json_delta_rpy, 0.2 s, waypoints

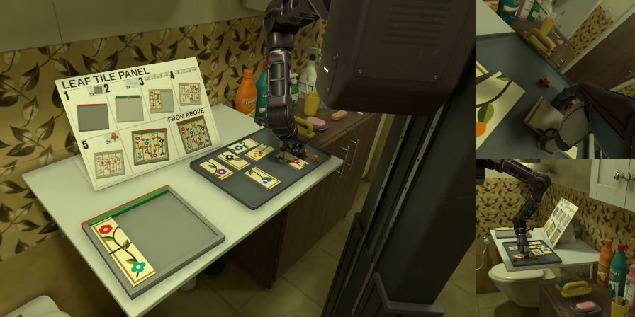R 96 -380 17, 0 0 -100, -65 -76 0, 56, tips 13 5 105, 20 73 105, 5 74 105, -9 34 55, -18 33 50. Base. Camera 229 502 577, 3 -83 -55, -100 -7 5

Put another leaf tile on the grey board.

{"arm": {"position": {"x": -0.4, "y": 0.1, "z": -2.3}, "thumb": {"thumb_x": 0.2, "thumb_y": 0.4, "thumb_z": 0.0}, "index": {"index_x": 0.0, "index_y": -0.7, "index_z": 0.0}, "middle": {"middle_x": 0.0, "middle_y": 0.2, "middle_z": 0.0}, "ring": {"ring_x": -0.1, "ring_y": 0.4, "ring_z": -0.4}, "little": {"little_x": 0.5, "little_y": -0.2, "little_z": -0.8}}, "base": {"forward": -0.1, "left": 0.0, "turn_left": 0.0}}
